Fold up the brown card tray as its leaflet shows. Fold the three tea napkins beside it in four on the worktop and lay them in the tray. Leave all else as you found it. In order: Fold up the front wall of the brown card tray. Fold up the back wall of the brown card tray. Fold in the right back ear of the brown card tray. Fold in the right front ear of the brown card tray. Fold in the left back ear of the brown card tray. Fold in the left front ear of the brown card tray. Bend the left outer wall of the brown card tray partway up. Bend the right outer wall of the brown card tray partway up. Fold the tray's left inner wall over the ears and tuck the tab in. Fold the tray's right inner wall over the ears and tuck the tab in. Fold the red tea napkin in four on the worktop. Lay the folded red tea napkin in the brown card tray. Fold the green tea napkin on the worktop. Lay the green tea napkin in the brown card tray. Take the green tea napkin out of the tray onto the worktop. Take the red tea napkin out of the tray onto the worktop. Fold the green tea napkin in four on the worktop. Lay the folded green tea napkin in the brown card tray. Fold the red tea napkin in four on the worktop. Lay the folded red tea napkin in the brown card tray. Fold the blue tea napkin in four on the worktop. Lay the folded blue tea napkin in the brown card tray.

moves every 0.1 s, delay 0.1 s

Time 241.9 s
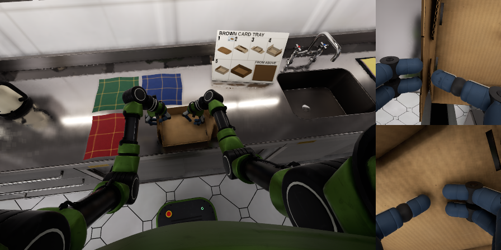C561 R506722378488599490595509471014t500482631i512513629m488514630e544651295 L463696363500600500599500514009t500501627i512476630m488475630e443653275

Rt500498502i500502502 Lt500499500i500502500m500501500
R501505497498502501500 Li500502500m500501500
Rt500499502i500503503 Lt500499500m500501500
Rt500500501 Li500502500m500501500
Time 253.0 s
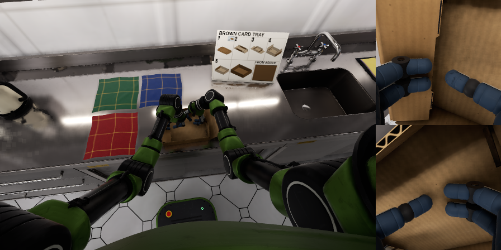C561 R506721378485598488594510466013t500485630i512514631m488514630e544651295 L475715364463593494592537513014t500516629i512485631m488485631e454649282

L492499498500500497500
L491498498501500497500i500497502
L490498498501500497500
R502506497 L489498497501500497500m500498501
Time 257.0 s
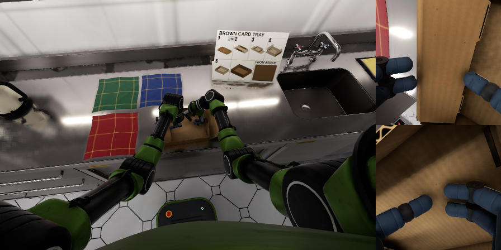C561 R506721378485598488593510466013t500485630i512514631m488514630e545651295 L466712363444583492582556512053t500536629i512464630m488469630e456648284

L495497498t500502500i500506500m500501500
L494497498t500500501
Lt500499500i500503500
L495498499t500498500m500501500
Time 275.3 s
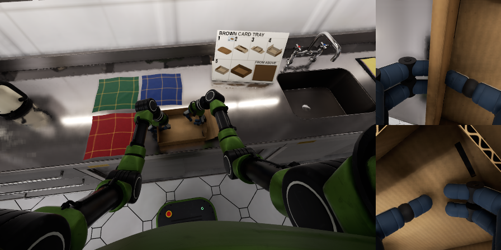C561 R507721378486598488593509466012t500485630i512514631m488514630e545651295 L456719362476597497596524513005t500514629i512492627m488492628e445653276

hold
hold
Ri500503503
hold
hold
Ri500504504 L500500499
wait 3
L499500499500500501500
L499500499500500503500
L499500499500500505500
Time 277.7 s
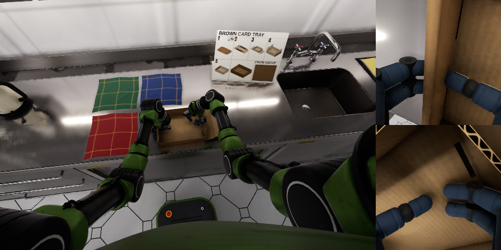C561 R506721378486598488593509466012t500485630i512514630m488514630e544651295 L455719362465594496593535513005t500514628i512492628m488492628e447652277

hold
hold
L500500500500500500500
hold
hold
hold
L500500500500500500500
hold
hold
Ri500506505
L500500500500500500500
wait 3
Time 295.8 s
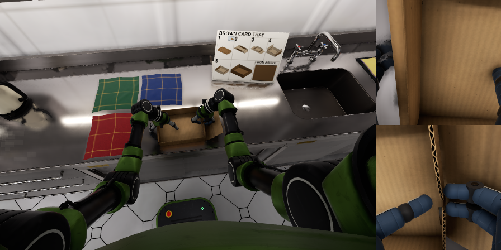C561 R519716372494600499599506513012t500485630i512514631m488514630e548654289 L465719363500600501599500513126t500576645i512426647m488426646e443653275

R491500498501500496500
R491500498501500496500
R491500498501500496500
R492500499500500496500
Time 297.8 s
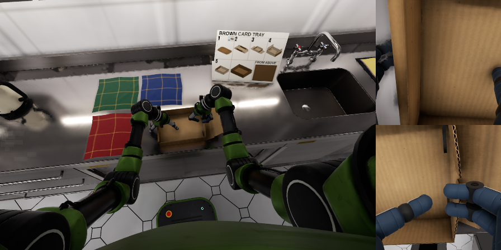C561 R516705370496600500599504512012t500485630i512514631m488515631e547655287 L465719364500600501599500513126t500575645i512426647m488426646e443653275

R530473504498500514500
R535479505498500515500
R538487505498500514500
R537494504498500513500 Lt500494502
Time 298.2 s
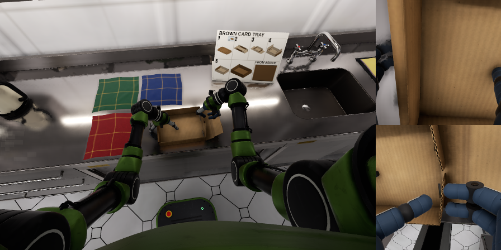C561 R525697372481598498597519512012t500485630i512514631m488515631e551654288 L465719364500600501599500513126t500575645i512426647m488426646e443653275

R534500504498500512500
R531503504498500511500
R528507504499500509500
R525508503499500508500
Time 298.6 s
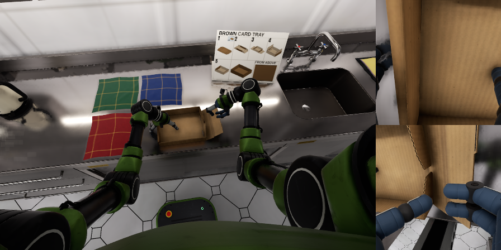C562 R536693367468595496594532511012t500485630i512514631m488515631e556649285 L465715358500600501599500513126t500575645i512426647m488426646e443650270

R517506502
hold
hold
R501500499
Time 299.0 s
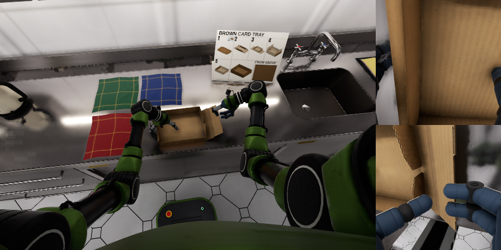C562 R541695368463593496592538511012t500485630i512514631m488515631e559648287 L465715358500600501599500513126t500575645i512426647m488426646e443650270

R500500499
hold
R500502500 Lt500495503
R502510500500499501500
R505520501499499502500
R505525501 Lt500495502
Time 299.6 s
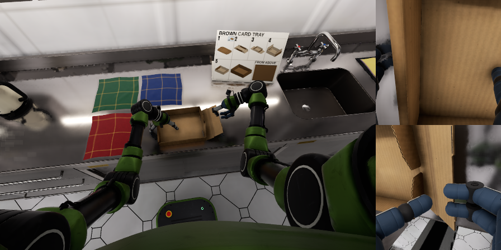C561 R541699373463593496592538512012t500485630i512514631m488515631e559652294 L464719364500600501599500513126t500575646i512426647m488426646e443653275

R504526501499500503500
R500522500
R497519499
R494513498
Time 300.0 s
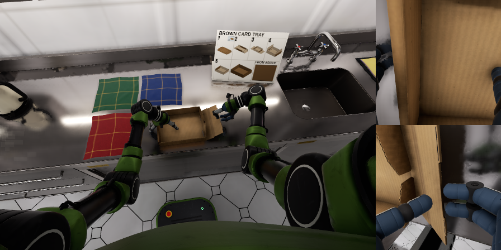C561 R542707374460591494591540512012t500485630i512514631m488515631e560650296 L465719364500600501599500513126t500575646i512426647m488426646e443653275

R492509498
Lt500496501
hold
hold
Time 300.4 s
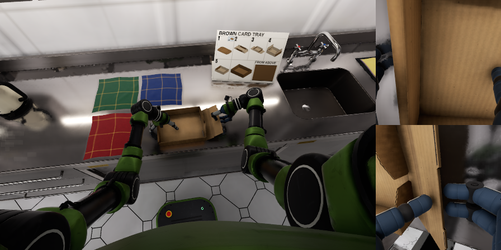C561 R540710373460591494591541512012t500485630i512514631m488515631e560650296 L464719364500600501599500513126t500575646i512426647m488426646e443653275

Lt500495502
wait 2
R499498499
R497496499500500499500
R496494499
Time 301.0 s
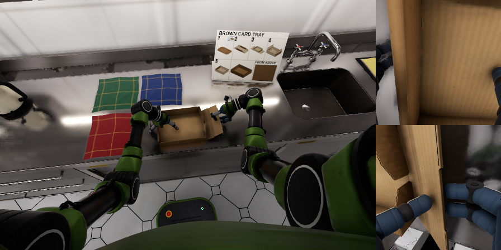C561 R540710373460591495591541512012t500485630i512514631m488515631e560650296 L465719363500600501599500513126t500575645i512426647m488426646e443653275

R495493499501500498500
R495493499501500497500
R495493499501500497500
R495493499501500496500
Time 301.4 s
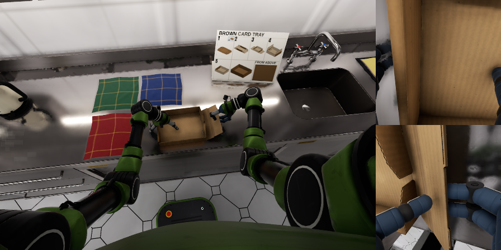C561 R539708373462592495592538512013t500485630i512514631m488515631e559651294 L465719363500600501599500513126t500575645i512426647m488426646e443653275

R495493499501500496500
R495493499501500495500
R494493498500500495500
R494493498501500495500
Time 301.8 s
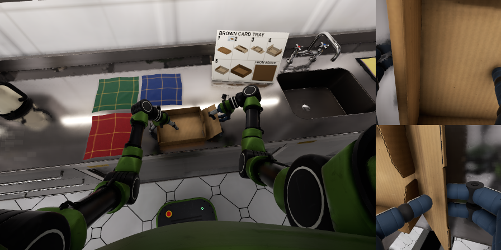C561 R537706373466594496593534512013t500485630i512514631m488515631e558652293 L465719363500600501599500513126t500575645i512426647m488426646e443653275

R494493498500500495500 Lt500495503
R494494499501500495500
R494493499501500496500
R493494499501500496500
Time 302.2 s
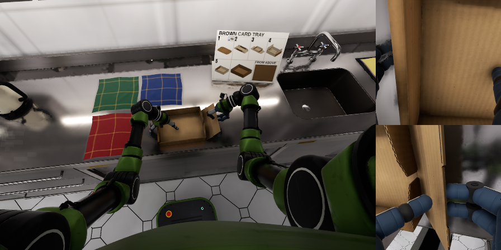C561 R536704373471596497595529512013t500485630i512514631m488515631e556653292 L465719364500600501599500513126t500575646i512426647m488426646e443653275

R493494499501500496500
R493495499500500495500 Lt500495502
R493495499500500495500
R493495499500500495500 Lt500495501
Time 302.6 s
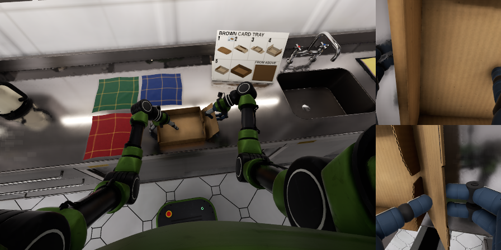C561 R534703373476597497596524513013t500485630i512514631m488515631e555653291 L465719364500600501599500513126t500575646i512426647m488426646e443653275

R493495498501500495500
R493494498501500495500
R493495498501500495500
R492495499501500496500
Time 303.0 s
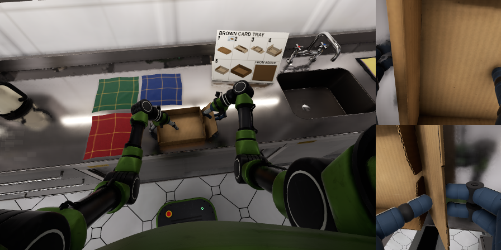C561 R532701372481598498597519513013t500485630i512514631m488515631e553653290 L465719363500600501599500513126t500575645i512426647m488426646e443653275

R492495499501500496500i500500499
R492495499501500495500
R492495498500500495500
R492496498500500495500
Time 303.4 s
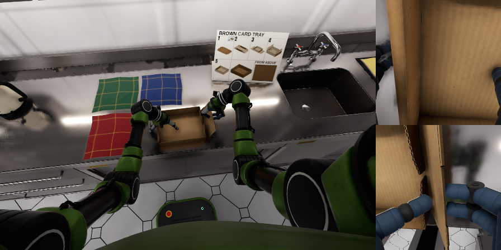C561 R529700372486599499598514513013t500485630i512514630m488515631e552654289 L465719363500600501599500513126t500575645i512426647m488426646e443653275

R492497498500500495500i500499500
R492497498501500495500
R492497498501500495500
R492497498501500496500 Lt500495503
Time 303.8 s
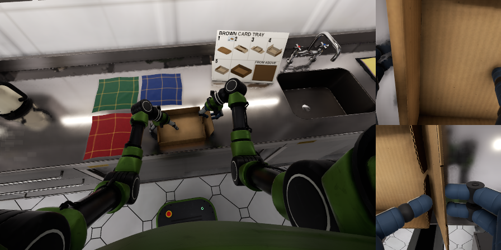C561 R527699372491600499599509513013t500485630i512514630m488515631e551654289 L465719363500600501599500513126t500575645i512426647m488426646e443653275

R491497499501500496500
R492497499501500496500
R491497499501500495500
R492498498500500495500
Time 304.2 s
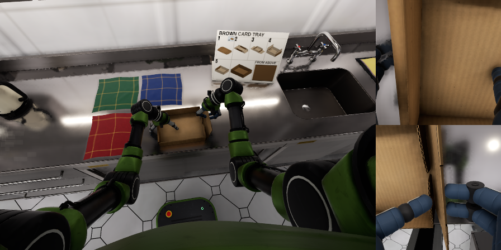C561 R525698372496600500599504513013t500485630i512514631m488515631e549654288 L465719364500600501599500513126t500575646i512426647m488426646e443653275

R491498498500500495500
R492498498500500495500
R491498499501500495500 Lt500494502
R492498499501500495500
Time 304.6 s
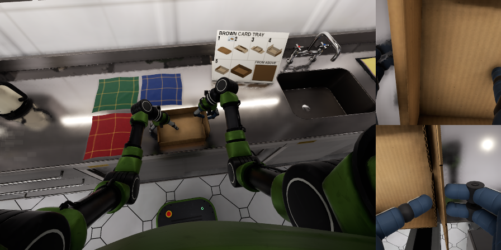C561 R522698371501600500599499513013t500485630i512514631m488515631e548654288 L465719364500600501599500513126t500575646i512426647m488426646e443653275

R491498499501500496500i500498500 Lt500494501
R491499498501500496500m500499500
R491499498501500496500
R491499498501500495500i500499499 Lt500495502
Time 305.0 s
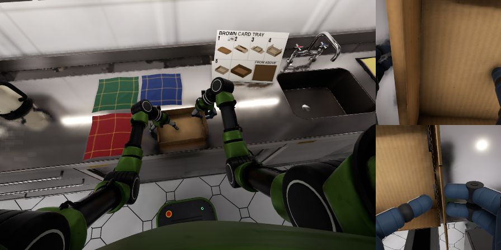C561 R520697371506600501599494513012t500485630i512514631m488514631e546654288 L465719363500600501599500513126t500575645i512426647m488426646e443653275

R492499498
R494499499500500497500 L499506498t500495503
hold
hold
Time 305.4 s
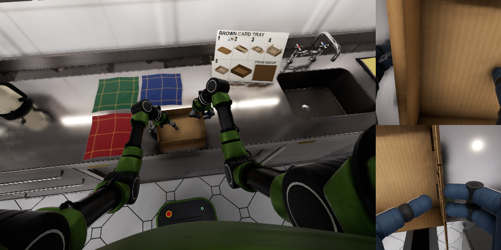C561 R518697370510599502599490513012t500485630i512514631m488514631e545654288 L465719363500600501599500513126t500575645i512426647m488426646e443653275

Ri500499499
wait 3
R500499500
R500497499
R499496499500500499500
R498495499500500497500
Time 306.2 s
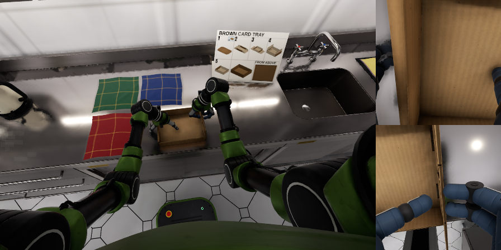C561 R518697371510599501599489513012t500485630i512514630m488514631e545654288 L465719364500600501599500513126t500575645i512426647m488426646e443653275

R498497499501500491500
R497499500502500486500
R497501500503500481500
R497501499503500479500 Lt500494502
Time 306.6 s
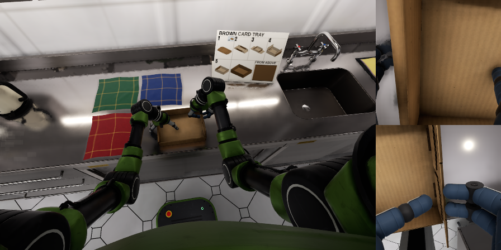C561 R517696371520598502597480513012t500485630i512514630m488514631e543654289 L464719364500600501599500513126t500575645i512426647m488426646e443653275

R497502499503500479500
R496503499503500482500i500500501
R495504499502500486500 Lt500494503
R492505498501500490500
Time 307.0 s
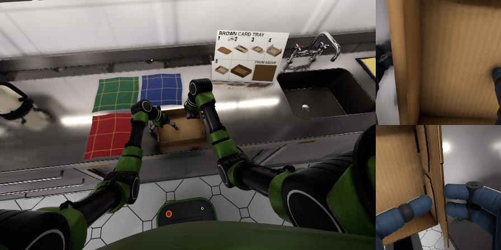C561 R517696371540591505591460511012t500485630i512514630m488514631e540653289 L465719364500600501599500513126t500575645i512426647m488426646e443653275

R491506498
R489507498500500497500
R489509498
R489510498
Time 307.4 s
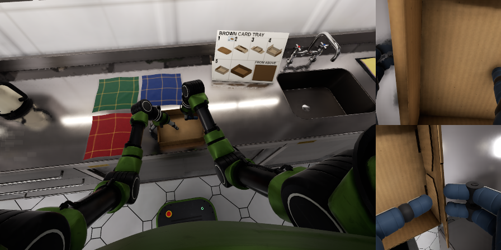C561 R514698370546588506588453511012t500485630i512514630m488514631e537652290 L465719364500600501599500513126t500575646i512426647m488426646e443653275

R489511498
R490512498i500500501 Lt500493502
R490512498
R491512498
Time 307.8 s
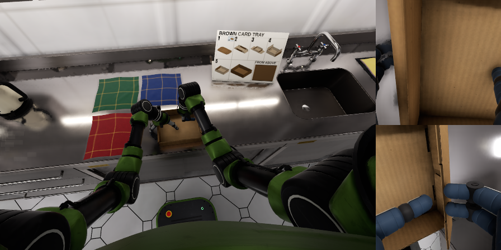C561 R511700370547588506587453511013t500485630i512514631m488514630e536652290 L465719364500600501599500513126t500575645i512426647m488426646e443653275

R492512498500500501500
R493512498500500503500
R493512499499500506500
R494512499499500509500i500499499
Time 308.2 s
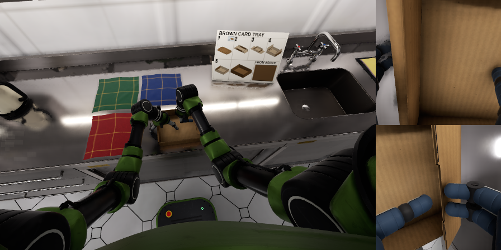C561 R508703370546588506588453511013t500485630i512515631m488514631e535652290 L465719364500600501599500513126t500575645i512426647m488426646e443653275

R496511499498500513500 Lt500494503
R497511499498500515500
R498509499498500516500
R498509499498500517500m500498500
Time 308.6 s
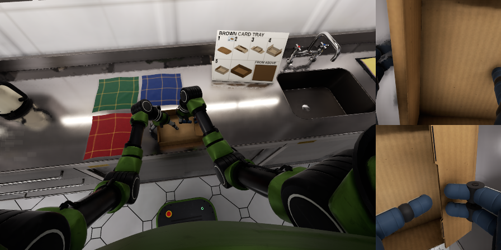C561 R506707369535594504593465512013t500485630i512515630m488515631e537652290 L465719364500600501599500513126t500575645i512426647m488426646e443653275

R499508499498500516500i500499500
R500507499498500515500
hold
R500503500499500506500
